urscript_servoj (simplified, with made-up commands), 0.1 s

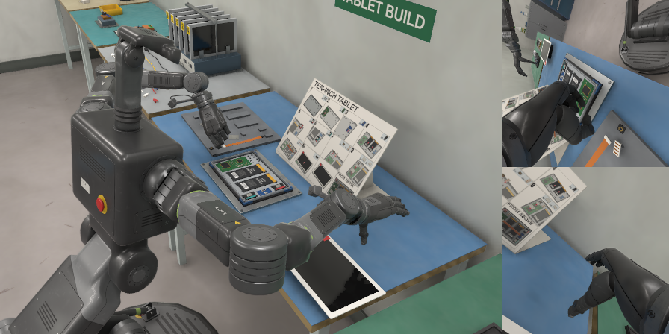R joints 52 108 -53 121 -138 25 -121, 474 -480 106, 41 -8 -91, 91 -4 42, 96, tips 15 -12 123, 21 106 124, 4 106 125, -13 107 122, -28 104 102. L joints 99 60 -87 115 111 -63 -76, 447 164 61, 39 -6 -92, 46 88 14, 8, tips 18 -30 106, 18 -64 107, 6 -43 74, -10 -40 66, -21 -39 60. Torso joints 176. Base. Camera -371 -975 878, 54 64 -55, 77 -64 1
right: servoj([0.9020, 1.8819, -0.9266, 2.1115, -2.4062, 0.4317, -2.1115])
right: rq_move(0)
right: set_thumb([0.015, -0.012, 0.123])
right: set_index([0.021, 0.106, 0.124])
right: set_middle([0.004, 0.106, 0.125])
right: set_ring([-0.013, 0.107, 0.122])
right: set_little([-0.028, 0.104, 0.102])
left: servoj([1.7352, 1.0488, -1.5126, 2.0091, 1.9307, -1.0948, -1.3185])
left: rq_move(233)
left: set_thumb([0.018, -0.030, 0.106])
left: set_index([0.018, -0.064, 0.107])
left: set_middle([0.006, -0.043, 0.074])
left: set_ring([-0.010, -0.040, 0.066])
left: set_little([-0.021, -0.039, 0.060])
set_torso([0.176])
set_base([0.000, 0.000, 0.0000])

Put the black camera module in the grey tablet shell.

right: servoj([0.9032, 1.8769, -0.9322, 2.1102, -2.4142, 0.4335, -2.1079])
left: servoj([1.7265, 1.0856, -1.5394, 1.9398, 1.9821, -1.1118, -1.2674])
left: rq_move(232)
set_torso([0.177])
